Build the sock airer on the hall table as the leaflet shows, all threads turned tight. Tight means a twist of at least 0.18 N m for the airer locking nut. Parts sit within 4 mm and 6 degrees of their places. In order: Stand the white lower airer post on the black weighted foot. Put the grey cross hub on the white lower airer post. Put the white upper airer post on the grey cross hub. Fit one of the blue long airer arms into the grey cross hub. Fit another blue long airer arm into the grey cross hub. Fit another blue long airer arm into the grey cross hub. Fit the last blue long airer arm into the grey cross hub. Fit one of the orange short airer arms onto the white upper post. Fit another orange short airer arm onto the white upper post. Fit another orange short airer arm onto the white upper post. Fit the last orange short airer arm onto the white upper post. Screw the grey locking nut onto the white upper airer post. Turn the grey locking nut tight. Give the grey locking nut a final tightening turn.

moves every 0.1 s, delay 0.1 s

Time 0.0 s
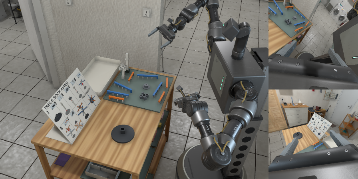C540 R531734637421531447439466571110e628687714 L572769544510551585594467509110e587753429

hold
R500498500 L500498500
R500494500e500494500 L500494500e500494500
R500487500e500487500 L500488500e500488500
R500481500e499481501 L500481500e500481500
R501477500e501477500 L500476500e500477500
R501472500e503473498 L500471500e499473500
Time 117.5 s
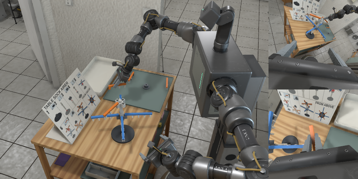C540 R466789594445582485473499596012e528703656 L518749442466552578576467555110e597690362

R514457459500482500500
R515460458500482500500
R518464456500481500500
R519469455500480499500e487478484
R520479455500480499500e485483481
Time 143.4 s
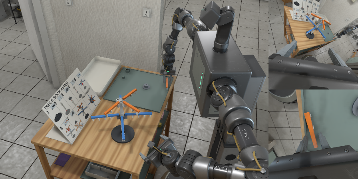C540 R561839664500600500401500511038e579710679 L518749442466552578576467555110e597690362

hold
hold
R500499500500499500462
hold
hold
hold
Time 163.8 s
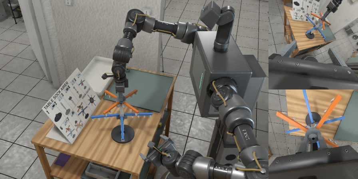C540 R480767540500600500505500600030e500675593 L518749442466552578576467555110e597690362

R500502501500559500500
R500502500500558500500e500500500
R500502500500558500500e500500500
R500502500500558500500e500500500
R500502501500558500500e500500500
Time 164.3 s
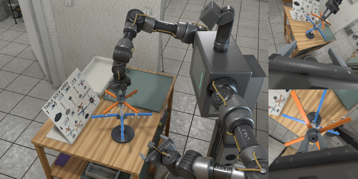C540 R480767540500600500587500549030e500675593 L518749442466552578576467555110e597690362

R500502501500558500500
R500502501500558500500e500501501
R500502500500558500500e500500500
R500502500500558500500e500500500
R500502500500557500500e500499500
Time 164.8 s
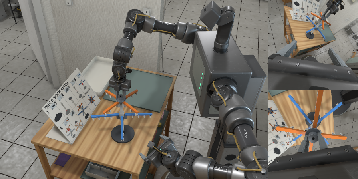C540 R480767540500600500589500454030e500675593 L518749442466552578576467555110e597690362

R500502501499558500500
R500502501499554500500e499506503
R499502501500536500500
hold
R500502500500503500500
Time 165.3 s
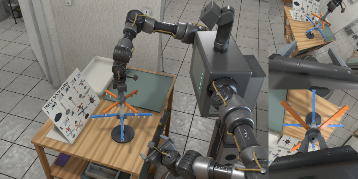C540 R480767540500600500528500404030e500677593 L518749442466552578576467555110e597690362

hold
hold
hold
R500502501500500500512
hold
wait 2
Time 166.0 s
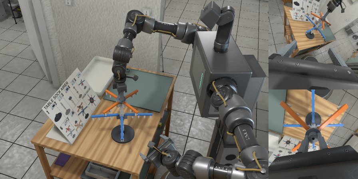C540 R480767540500600500527500404033e500677593 L518749442466552578576467555110e597690362

hold
R500499500
R500499500500488500500
R500499500500468500500
R500500500500452500500
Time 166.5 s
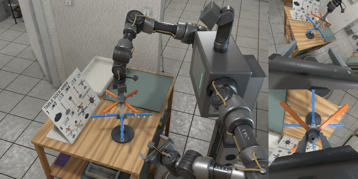C540 R480767540500600500531500405042e500677593 L518749442466552578576467555110e597690362

R500500500500446500500
R500500500500445500500e503487496
R500499500500445500500
R500499500500445500500
R501500500500444500500
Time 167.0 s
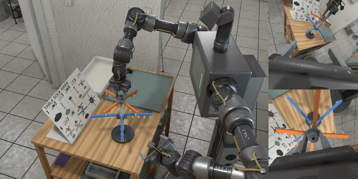C540 R480767540500600500594500465042e501672591 L518749442466552578576467555110e597690362

R500500501500445500500e504486494
R500500501500445500500
R500499500500446500500
R500500500500445500500
R500499500500445500500
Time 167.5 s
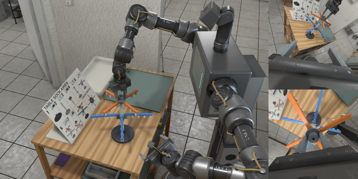C540 R480767540500600500582500557042e503666589 L518749442466552578576467555110e597690362

R500500500500445500500
R500500500500445500500e502495497
R500500501500445500500e500499499
R500500501500445500500e499502501
R500500500500445500500
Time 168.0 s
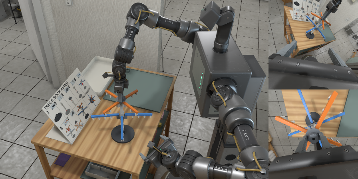C540 R480767540500600500501500600042e504663587 L518749442466552578576467555110e597690362

R501500500500445500500e500501500
R500499500500445500500
R500500501500445500500e499502502
R500499500500445500500
R501500500500445500500e499502502
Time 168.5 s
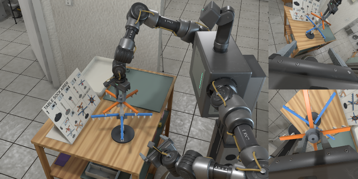C540 R480767540500600500418500558042e504663586 L518749442466552578576467555110e597690362

R500500500500445500500
R500500501500445500500e500501502
R500499500500444500500
R501500500500445500500e499503502
R500500500500445500500
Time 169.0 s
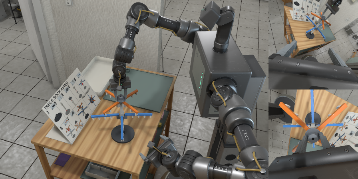C540 R480767540500600500406500466042e504663586 L518750442466552578576467555110e597690362

R500500501500445500500
R500500501500445500500
R500499500500457500500
R500499500500476500500
hold
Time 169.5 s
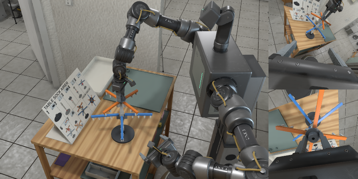C540 R480767540500600500469500405042e505660585 L518749442466552578576467555110e597690362

hold
hold
hold
R500500500500500500460
R500500500500500500460
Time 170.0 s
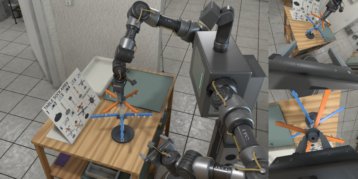C540 R480767540500600500475500403042e505660584 L518749442466552578576467555110e597690362

R500500500500500500462
hold
R500500500500504500500
R500500500500522500500
R500500500500541500500
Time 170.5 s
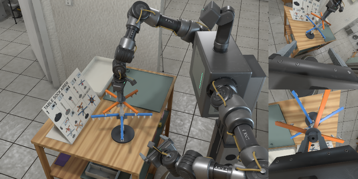C540 R480767540500600500474500404030e505660584 L518749442466552578576467555110e597690362

R501501500500553500500
R501501500500555500500
R500501500500555500500
R500501500500554500500
R500501500500555500500
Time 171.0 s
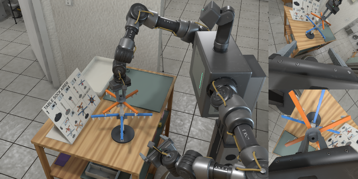C540 R480767540500600500411500455030e503665588 L518749442466552578576467555110e597690362

R500501500499555500500
R500501500499555500500
R500501500499555500500
R501501500500555500500e498508504
R500501500500555500500
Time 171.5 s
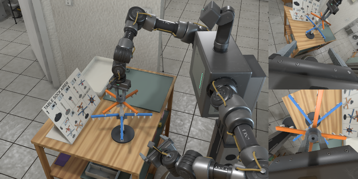C540 R480767540500600500416500555030e501672591 L518749442466552578576467555110e597690362

R500501500500556500500
R500501500499556500500
R500501500499555500500e499504501
R500501500500555500500
R500501499500555500500e500501500
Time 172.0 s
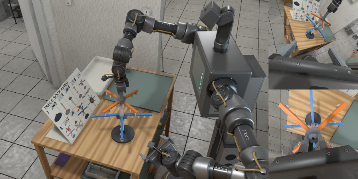C540 R480767540500600500488500599030e500676593 L518749442466552578576467555110e597690362

R500501500500556501500e500500500
R500501500500555501500
R500501500500555500500e500500501
R499501500499555500500e500500499
R499501500500555500500
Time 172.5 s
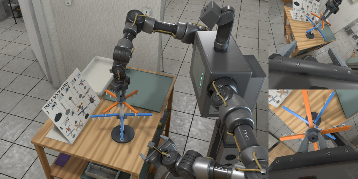C540 R480767540500600500575500567030e500676593 L518749442466552578576467555110e597690362

R500501500500555501500e500500500
R500501500500556501500e500500500
R500501501500556501500e500500501
R499501501500555500500e500500499
R499501501500555500500
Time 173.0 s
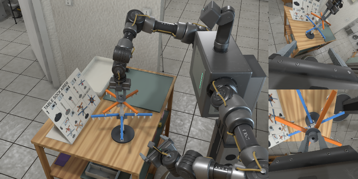C540 R480767540500600500597500477030e500676593 L518749442466552578576467555110e597690362

R499501500500556500500e500500498
R500501500500555500500e500499498
R500501501500551500500
R500501501500534501500
R500501501500515500500
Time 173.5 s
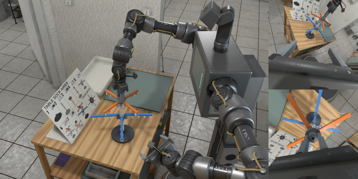C540 R480767540500600500539500408030e500676593 L518749442466552578576467555110e597690362

hold
R500501500
hold
R500501500500499500512
hold
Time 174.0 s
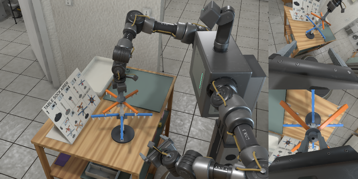C540 R480767540500600500526500403030e500677594 L518749442466552578576467555110e597690362

hold
hold
R500500500500489500500
R500500500500468500500e502490496
R500499500500452500500
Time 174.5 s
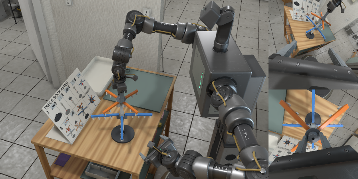C540 R480768540500600500531500405042e500677594 L518749442466552578576467555110e597690362

R501499500500446500500
R501499500500445500500
R500500501500444500500e503488495
R500500500500444500500
R500500500500445501500
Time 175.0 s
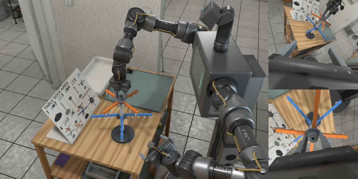C540 R480768540500600500594500465042e501672591 L518749442466552578576467555110e597690362

R501500500500445500500e503488494
R500500500500445500500
R500499500500444500500
R500500501500445500500e504488493
R500499501500445500500
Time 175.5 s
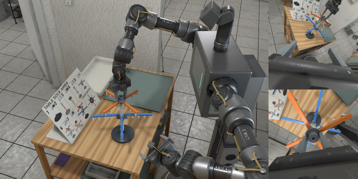C540 R480768540500600500582500557042e502666588 L518749442466552578576467555110e597690362

R500500500500445500500e502496497
R500499500500445500500
R500500500500445500500e499503502
R500499501500444500500
R500501501500445500500e499502502
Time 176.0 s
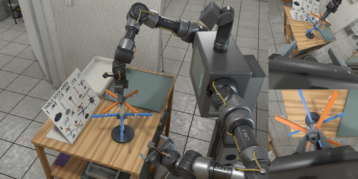C540 R480767540500600500500500600042e504663586 L518749442466552578576467555110e597690362

R500500501500445500500
R500500500500445500500e499502502
R500499500500445500500
R500500500500444500500e500500500
R500500500500444500500e500500500
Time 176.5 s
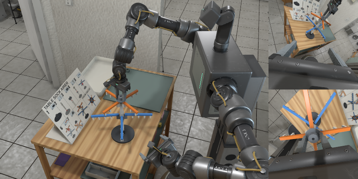C540 R480768540500600500419500558042e503663587 L518749442466552578576467555110e597690362

R501500500500444500500e500501501
R500500500500445500500e500501501
R500500500500446500500
R500500500500445499500e500500500
R500499500500444500500
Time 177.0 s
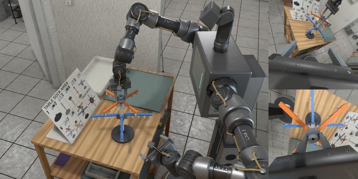C540 R480768540500600500406500467042e504663586 L518749442466552578576467555110e597691362

R500500501500445500500
R500500501500445500500
R501500500500456500500
R500499499500477500500
R500500500
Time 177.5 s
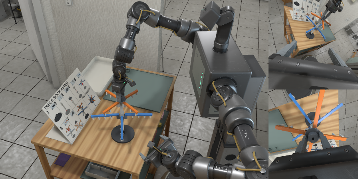C540 R480768540500600500469500405042e505660584 L518749442466552578576467555110e597690362

hold
R500500501
hold
hold
R500500500500500500460
R500500500500500500460
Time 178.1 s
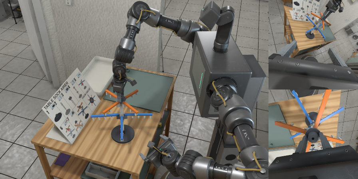C540 R480767540500600500475500403042e505660584 L518749442466552578576467555110e597690362

R500500500500500500460
hold
R500500500500500500490
R500500500500500500490
R500500500500512500490
R501500500500532500500
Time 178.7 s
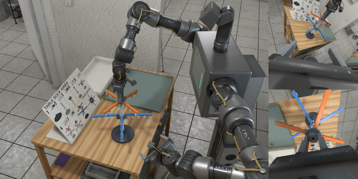C540 R480767540500600500474500403030e505660584 L518749442466552578576467555110e597690362

R500500501500548500500
R500500501500554500500
R500500500500556500500
R501500500500555500500
R501500500500555500500
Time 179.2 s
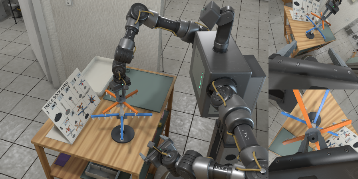C540 R480768540500600500416500446030e503664587 L518749442466552578576467555110e597690362

R500500500500555500500
R500500500500555500500
R500500500500555500500e497510505
R501500500500555500500
R501500500500555500500
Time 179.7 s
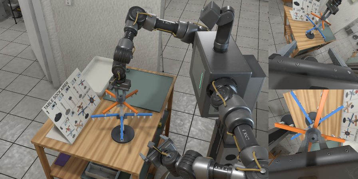C540 R480768540500600501408500539030e501671590 L518749442466552578576467555110e597690362

R500500500500555500500
R500500500499555500500
R500500500500556501500e498510504
R500500500500555501500e500501501
R500500499500555500500e500499499
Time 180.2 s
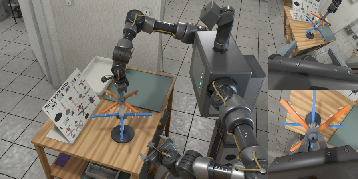C540 R480768540500600500479500598030e500676593 L518749442466552578576467555110e597690362

R500500500500555500500
R500500500500555501500e500500500
R500500500500555501500e501497502
R500500500500555501500e501497501
R500500500500555500500e500500500
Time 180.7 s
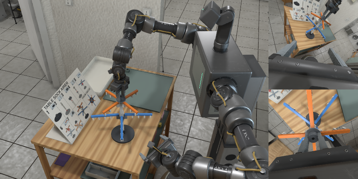C540 R480768540500600500568500574030e500676593 L518750442466552578576467555110e597690362

R499500500500556500500e500500501
R499501500500555500500e501496500
R500501500500556501500
R500501500500555501500e500501501
R500501501500555501500e500500501
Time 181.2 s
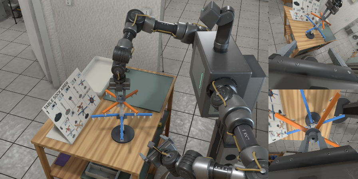C540 R480768540500600500599500486030e500676593 L518749442466552578576467555110e597691362

R499501501500554500500
R500501501500555500500e499505502
R500501500500556500500e500500501
R500501500500544500500
R500501500500523500500
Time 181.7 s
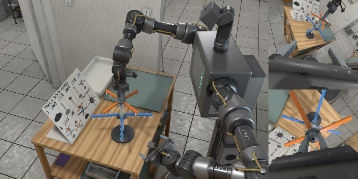C540 R480768540500600500545500411030e500677593 L518749442466552578576467555110e597690362

hold
hold
hold
R500500501500499500512
hold
hold
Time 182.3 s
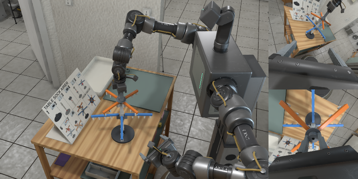C540 R480768540500600500526500404030e500677593 L518749442466552578576467555110e597690362

R500500500500500500500
R500500500500489500500
R500500500500468500500e502491498
R500500500500452500500
R501499500500446500500
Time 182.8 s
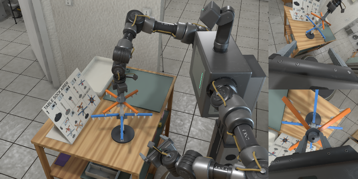C540 R480768540500600500544500410042e500676593 L518749442466552578576467555110e597690362

R501499500500445500500
R500500500500445500500e503487495
R500501501500445500500
R500499500500444500500
R501500500500444500500
